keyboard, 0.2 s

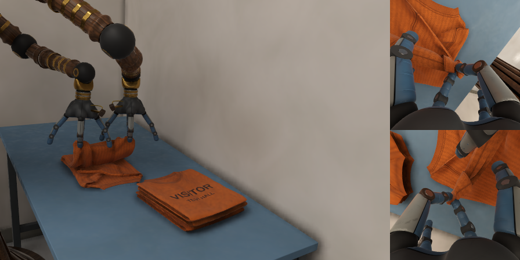R -244 540 1568, 1 100 -9, -22 9 97, 0, tips 0 -21 177, 115 0 177, 1 -3 177, -116 0 177. L -425 539 1457, -4 99 -10, 22 -8 -97, 0, tips 0 16 177, 115 0 177, 0 -4 179, -115 0 177. Base. Camera 1489, 2 30 96, 100 -7 0

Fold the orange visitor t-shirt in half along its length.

R> a1 L> x1
